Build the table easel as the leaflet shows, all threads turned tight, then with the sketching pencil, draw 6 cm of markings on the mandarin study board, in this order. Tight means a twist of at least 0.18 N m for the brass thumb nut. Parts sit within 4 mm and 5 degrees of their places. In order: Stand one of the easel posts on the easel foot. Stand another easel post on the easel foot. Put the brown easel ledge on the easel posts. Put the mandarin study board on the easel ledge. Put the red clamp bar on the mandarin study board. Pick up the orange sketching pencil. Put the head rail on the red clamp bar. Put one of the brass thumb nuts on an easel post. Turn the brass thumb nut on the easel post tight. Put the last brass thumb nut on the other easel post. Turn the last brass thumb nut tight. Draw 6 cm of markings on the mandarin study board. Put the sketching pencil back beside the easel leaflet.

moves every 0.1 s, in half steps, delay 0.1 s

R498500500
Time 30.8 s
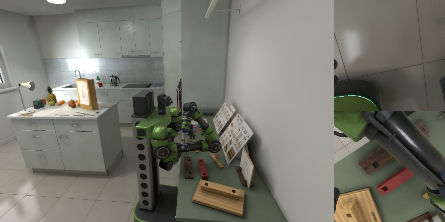C518 R529648526509600499553496584126t500425646i512574647m488574647e576666550 L566799676513599506592490463126t500575645i512426647m488426647e487750613

hold
L498498500
L498498500
B497499505
B490496517
B481492534
B472489549
B465486560
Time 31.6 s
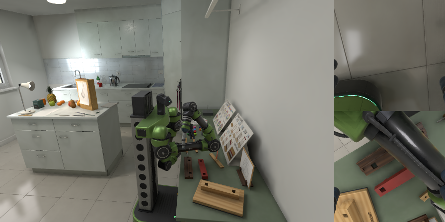C518 R529648529509600500549496587126t500425646i512574647m488574647e574666554 L557799679512599506594491467126t500575645i512426647m488426647e482750613

B462484567
B461483569
B463484566
B467486558
B474489547
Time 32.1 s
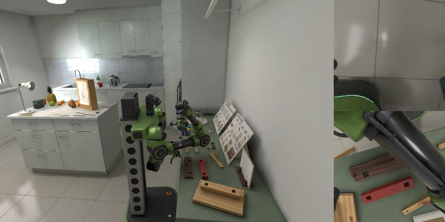C518 R520648539509600502525496597126t500425646i512574647m488574647e556666576 L509798692511599509599490493126t500575645i512426647m488426647e452750607

B483493532
B493497514
hold
hold
hold
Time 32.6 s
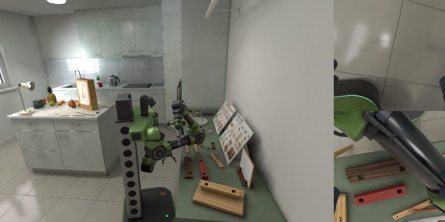C518 R518648541508600503517496598126t500425646i512574647m488574647e552666580 L495799693510599510600490501126t500575645i512426647m488426647e446750605

hold
hold
hold
hold
hold
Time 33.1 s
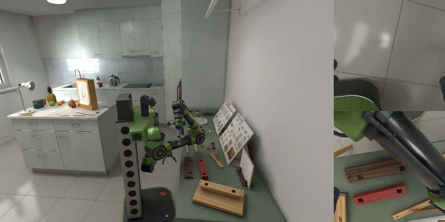C518 R517648541508600503517496598126t500425646i512574647m488574647e552666580 L495798693510599510600490501126t500575645i512426647m488426647e446750605

R498496498 L500494500
R498488498e500490498 L500488500e500490500
R498480498e500482498 L500480500e500480500
R498472500e500474500 L498472500e500470500
R498464500e500466500 L498464500e500462500
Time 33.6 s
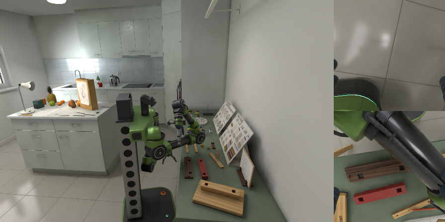C518 R517646541508600503517496598126t500425646i512574647m488574647e552663580 L495796693510599510600490500126t500575645i512426647m488426647e446747605

R498456500e500458500 L498456498e500454500
R498448498e500450498 L500448498e500448500
R498440498e500442498 L500440498e500446500
R498434498e502436498 L500432500e500446502
R498434500e500436500 L498434500e500446502
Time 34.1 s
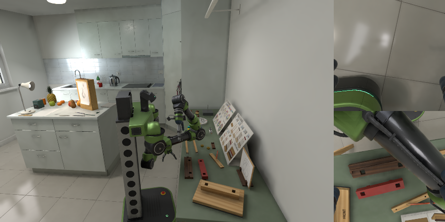C518 R517638541508600503517496598126t500425646i512574647m488574647e552655580 L495788693510599510600490500126t500575645i512426647m488426647e446739605

R498438500e500440500 L498436500e500446502
R498444500e500446500 L498442500e500446500
R498446498e500448498 L500444500e500446500
R498446498e500448498 L500446500e500446500
R498444498e500446498 L500444500e500446502
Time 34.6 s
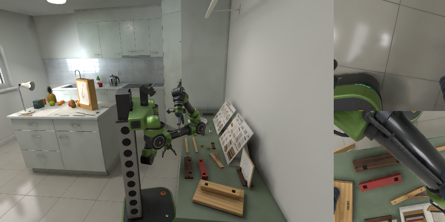C518 R517624541508600503517496598126t500425646i512574647m488574647e552640580 L495774693510599510600490501126t500575645i512426647m488426647e446726605

R498446498e500448498 L498446500e500446500
R498446498e500446500 L498444500e500446500
R498448498e500448500 L498446500e500446500
R498448500e500450500 L500448498e500446500
R498444500e500446500 L500444498e500446500
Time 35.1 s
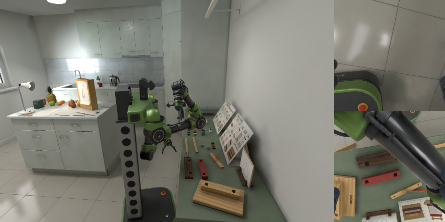C518 R518613541508600503517496598126t500425646i512574647m488574647e552629580 L495763693510599510600490501126t500575645i512426647m488426647e446714605

R498444500e500446500 L500444498e500446500
R498446498e500446498 L498444500e500446500
R496448498e500450498 L498448500e500446500
R498444498e500446498 L498444500e500446500
R498444498e500446500 L498444500e500446500
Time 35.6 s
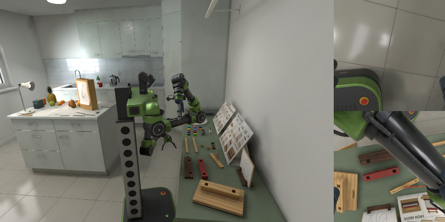C518 R518602541508600503517496598126t500425646i512574647m488574647e552620580 L495753693510599510600490500126t500575645i512426647m488426647e446705605

R498444498e500446500 L498444500e500446500
R498448498e500448500 L500446500e500446500
R498444498e500446500 L500444500e500446502
R498446498e500446500 L500444498e500446500
R496446500e500448500 L498446498e500446500
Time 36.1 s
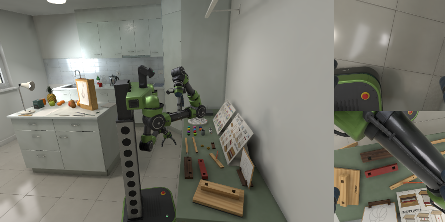C518 R518591541508600503517496598126t500425646i512574647m488574647e552609580 L495741693510599510600490501126t500575645i512426647m488426647e446694605

R496448500e500450500 L498448498e500446500
R496446498e500448500 L498446500e500446500
R498444498e502446498 L498444500e500446502
R498446498e502448498 L498444500e500446500
R498446498e500448498 L498446500e500446500
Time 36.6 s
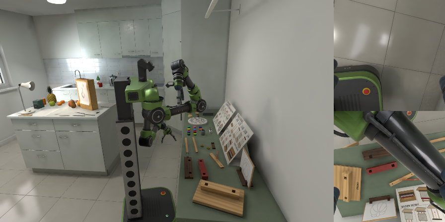C518 R517579541508600503517496598126t500425646i512574647m488574647e552595580 L495729693510599510600490500126t500575645i512426647m488426647e446681605

R498448498e500450500 L500446500e500446500
R498444498e500446500 L500444498e500446500
R498446500e500448500 L500444498e500446500
R498444500e500446500 L498444498e500446500
R498446498e500448500 L498446500e500446500
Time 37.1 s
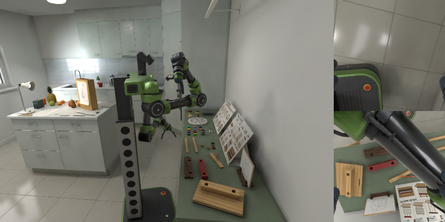C518 R518569541508600503517496598126t500425646i512574647m488574647e552586580 L495719693510599510600490501126t500575645i512426647m488426647e446672605

R496446498e500448498 L498446500e500446500
R496444498e500446498 L498444500e500446502
R496446498e500448498 L498444500e500446500
R498446498e500450498 L498446500e500446500
R498452498e500454498 L498452498e500446500
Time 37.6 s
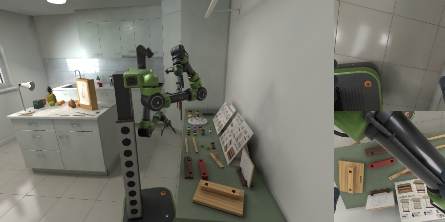C518 R517556541508600503517496598126t500425646i512574647m488574647e552573580 L495707693510599510600490501126t500575645i512426647m488426647e446658605

R498458498e500460498 L498458498e498446500
R498466498e500468500 L498466498e498456500
R498474498 L500474500e500468500
R498484500 L498482500
hold
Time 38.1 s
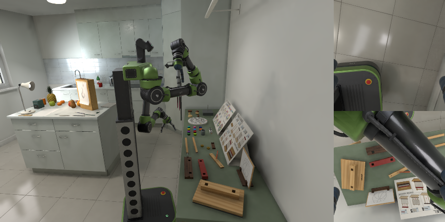C518 R518549541508600503517496598126t500425646i512574647m488574647e552567580 L495700693510599510600490501126t500575645i512426647m488426647e446651605

L498494498
R496496498
hold
hold
hold
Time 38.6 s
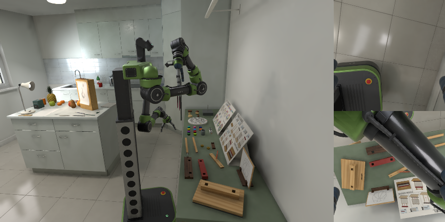C518 R518548541508600503517496598126t500425646i512574647m488574647e552566580 L495699693510599510600490501126t500575645i512426647m488426647e446650605

hold
hold
R498496498 L498496500
R498490498e500492498 L498488500e500490502
R498478498e500480500 L498476500e500478502
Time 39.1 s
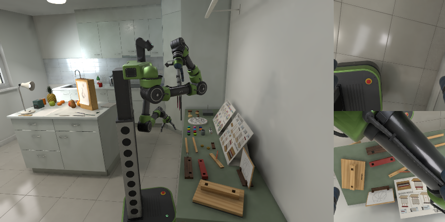C518 R518548541508600503517496598126t500425646i512574647m488574647e552566580 L495698693510599510600490500126t500575645i512426647m488426647e446650605

R498464498e500466500 L498464500e500462502
R496452498e500454500 L498452500e500452500
R496440498e500442500 L498440500e500446502
R496432500e500434500 L498432498e500444502
R498434500e500436500 L498434498e498444502
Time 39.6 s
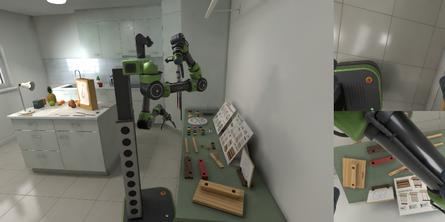C518 R518541541508600503517496598126t500425646i512574647m488574647e552558580 L495691693510599510600490500126t500575645i512426647m488426647e446642605

R498440498e500442498 L500440498e498446502
R498444498e502446498 L500442500e500446502
R498444498e502446498 L500442500e500446502
R496444498e500444500 L498442500e500446500
R496446498e500448500 L498446498e500446500
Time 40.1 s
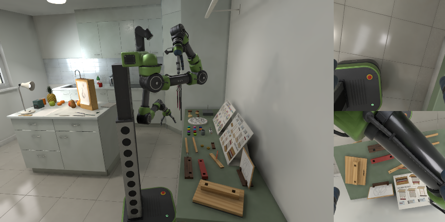C518 R518528541508600503517496598126t500425646i512574647m488574647e552546580 L495678693510599510600490501126t500575645i512426647m488426647e446631605

R496446498e500448500 L498446498e500446500
R498448498e500450498 L498448498e500446500
R498446498e500448498 L498446500e500446500
R498446498e500448498 L498446500e500446500
R496444498e500446500 L498442500e500446500
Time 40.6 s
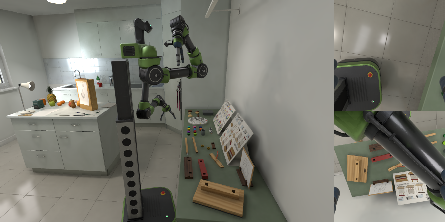C518 R518516541508600503517496598126t500425646i512574647m488574647e552532580 L495666693510599510600490500126t500575645i512426647m488426647e446618605

R496446498e500448500 L498444498e500446500
R496446498e500448500 L498444498e500446500
R496446498e500448498 L498446498e500446500
R498444498e500448498 L498444500e500446502
R498448498e500450498 L498448500e500446500
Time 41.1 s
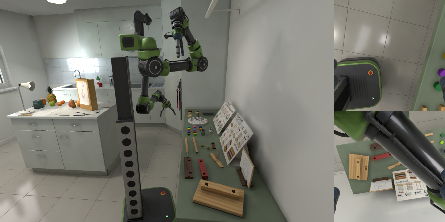C518 R517506541508600503517496598126t500425646i512574647m488574647e552523580 L495656693510599510600490501126t500575645i512426647m488426647e446609605

R498456498e500458498 L498454500e500446500
R496468498e500470500 L498468498e500456500
L498480498e500472500
L498492498
R498496500
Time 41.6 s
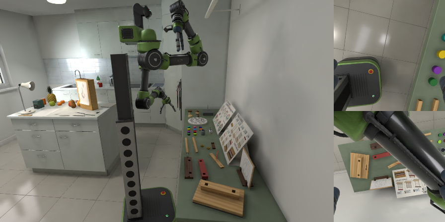C518 R518498541508600503517496598126t500425646i512574647m488574647e552515580 L495648693510599510600490501126t500575645i512426647m488426647e446599605

hold
hold
hold
R496498498
hold
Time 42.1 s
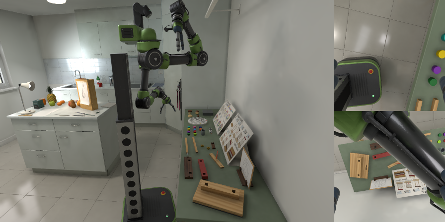C518 R518497541508600503517496598126t500425646i512574647m488574647e552515580 L495647693510599510600490501126t500575645i512426647m488426647e446598605

hold
hold
hold
hold
hold
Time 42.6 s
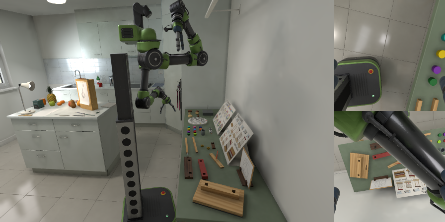C518 R518497541508600503517496598126t500425646i512574647m488574647e552515580 L495647693510599510600490501126t500575645i512426647m488426647e446598605

hold
hold
hold
hold
hold
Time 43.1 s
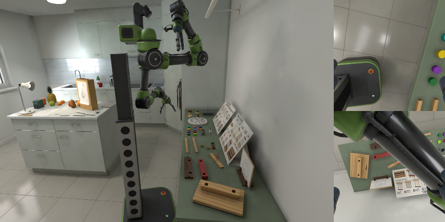C518 R518497541508600503517496598126t500425646i512574647m488574647e552515580 L495647693510599510600490501126t500575645i512426647m488426647e446598605

hold
hold
hold
hold
hold
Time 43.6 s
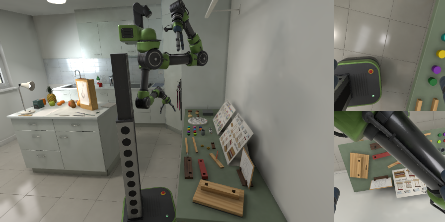C518 R518497541508600503517496598126t500425646i512574647m488574647e552515580 L495647693510599510600490501126t500575645i512426647m488426647e446598605

hold
hold
hold
hold
hold
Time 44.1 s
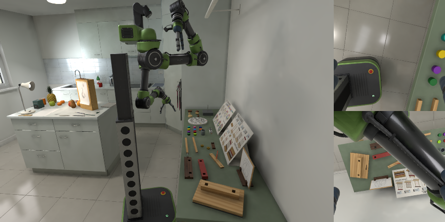C518 R518497541508600503517496598126t500425646i512574647m488574647e552515580 L495647693510599510600490501126t500575645i512426647m488426647e446598605

hold
hold
hold
hold
hold
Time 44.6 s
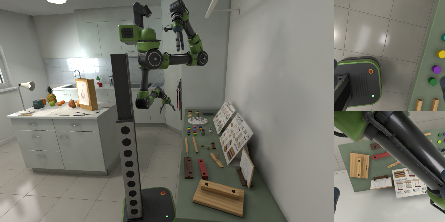C518 R518497541508600503517496598126t500425646i512574647m488574647e552515580 L495647693510599510600490501126t500575645i512426647m488426647e446598605

hold
hold
hold
hold
hold
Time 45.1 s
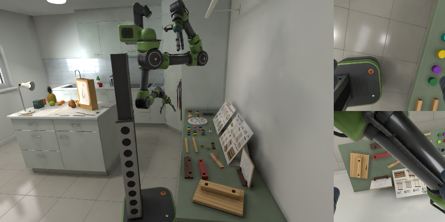C518 R518497541508600503517496598126t500425646i512574647m488574647e552515580 L495647693510599510600490501126t500575645i512426647m488426647e446598605

hold
hold
hold
hold
hold
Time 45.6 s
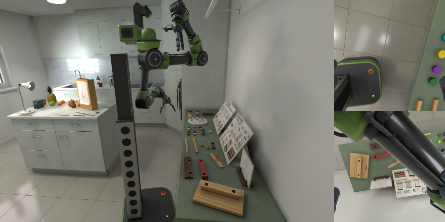C518 R518497541508600503517496598126t500425646i512574647m488574647e552515580 L495647693510599510600490501126t500575645i512426647m488426647e446598605

hold
hold
hold
hold
hold
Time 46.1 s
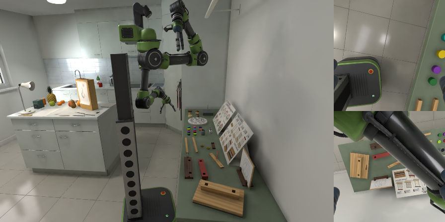C518 R518497541508600503517496598126t500425646i512574647m488574647e552515580 L495647693510599510600490501126t500575645i512426647m488426647e446598605

hold
hold
hold
hold
hold
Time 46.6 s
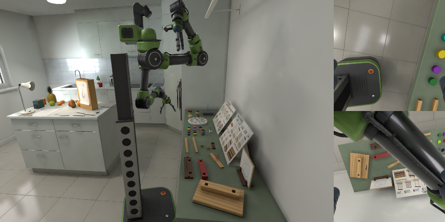C518 R518497541508600503517496598126t500425646i512574647m488574647e552515580 L495647693510599510600490501126t500575645i512426647m488426647e446598605

hold
hold
hold
hold
hold
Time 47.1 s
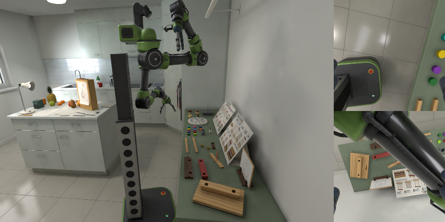C518 R518497541508600503517496598126t500425646i512574647m488574647e552515580 L495647693510599510600490501126t500575645i512426647m488426647e446598605

hold
hold
hold
hold
hold
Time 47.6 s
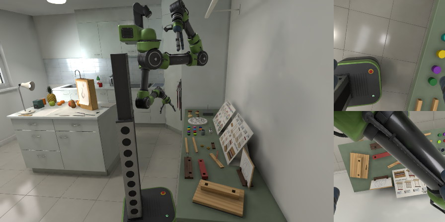C518 R518497541508600503517496598126t500425646i512574647m488574647e552515580 L495647693510599510600490501126t500575645i512426647m488426647e446598605

hold
hold
hold
hold
hold
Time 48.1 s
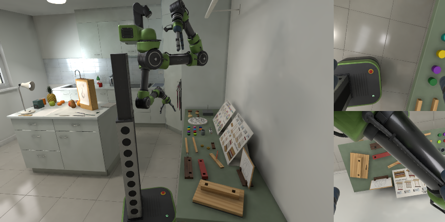C518 R518497541508600503517496598126t500425646i512574647m488574647e552515580 L495647693510599510600490501126t500575645i512426647m488426647e446598605

hold
hold
hold
hold
hold
